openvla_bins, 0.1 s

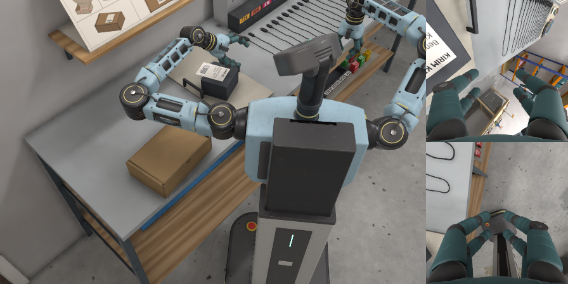R 486 -332 1473, 3 63 78, 88 35 -32, 20, tips 18 -18 131, 19 18 131, -19 18 131, -19 -18 131. L 96 -331 1490, 75 12 65, 38 -88 -28, 59, tips 19 38 131, 19 -38 131, -19 -38 131, -19 38 131. Base. Camera 1122, -3 -63 -78

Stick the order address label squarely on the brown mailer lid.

128 128 128 128 128 128 45 128 128 128 128 128 128 128 128 128 128 128 128 122 128 130 133 136 128 125 128 124 128 128 132 128 128 131 128 128 124 128 128 128 128
